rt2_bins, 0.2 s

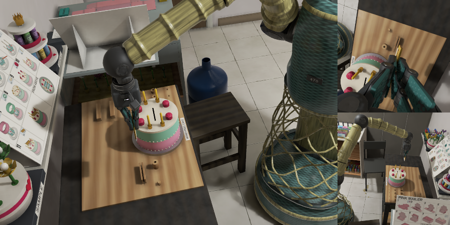R 821 -333 266, 1 0 -100, 76 -65 1, 4. Camera 1337 366 1104, -50 -52 -69, -64 76 -11

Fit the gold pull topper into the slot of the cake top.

0 99 115 139 128 128 128 254
